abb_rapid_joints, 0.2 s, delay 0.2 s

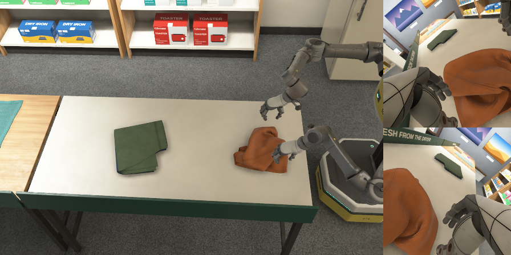R joints 92 22 -62 71 -125 85 -116, 699 99 109, 0 0 -100, 100 0 0, 43, tips 14 21 134, 25 81 135, 6 81 135, -11 81 131. L joints 47 67 -29 118 57 -86 50, 654 348 109, 0 0 -100, -100 0 0, 43, tips 14 -21 134, 25 -81 135, 6 -81 135, -11 -82 131. Torso joints 552. Base. Camera 966 1388 1693, 7 -60 -79, -100 -7 -4
T_ROB_R: MoveAbsJ [91.5,22.3,-62.0,70.7,-124.6,85.5,-115.6], vmax, fine, tool0;
T_ROB_R: g_MoveTo 43.5;
T_ROB_R: Set_thumb [13.8,21.1,133.8];
T_ROB_R: Set_index [24.6,80.8,135.5];
T_ROB_R: Set_middle [6.4,80.7,135.1];
T_ROB_R: Set_ring [-11.2,81.4,131.4];
T_ROB_L: MoveAbsJ [46.6,67.4,-29.5,117.8,57.5,-85.5,50.1], vmax, fine, tool0;
T_ROB_L: g_MoveTo 43.5;
T_ROB_L: Set_thumb [13.7,-21.0,133.9];
T_ROB_L: Set_index [25.1,-80.8,135.4];
T_ROB_L: Set_middle [6.4,-80.7,135.1];
T_ROB_L: Set_ring [-11.2,-81.6,131.3];
Set_torso [551.9];
Set_base [0.0,0.0,0.0];

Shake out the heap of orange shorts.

T_ROB_R: MoveAbsJ [90.0,21.6,-63.2,70.6,-125.7,83.9,-114.8], vmax, fine, tool0;
T_ROB_R: g_MoveTo 43.4;
T_ROB_R: Set_thumb [13.6,21.0,133.8];
T_ROB_R: Set_index [24.5,80.9,135.5];
T_ROB_R: Set_middle [6.4,80.1,135.3];
T_ROB_R: Set_ring [-11.3,81.2,131.4];
T_ROB_L: MoveAbsJ [44.5,66.4,-30.4,117.1,55.0,-83.5,49.9], vmax, fine, tool0;
T_ROB_L: g_MoveTo 44.0;
T_ROB_L: Set_thumb [13.5,-20.8,133.8];
T_ROB_L: Set_index [24.5,-81.1,135.9];
T_ROB_L: Set_middle [6.4,-81.1,135.2];
T_ROB_L: Set_ring [-11.2,-81.4,131.3];
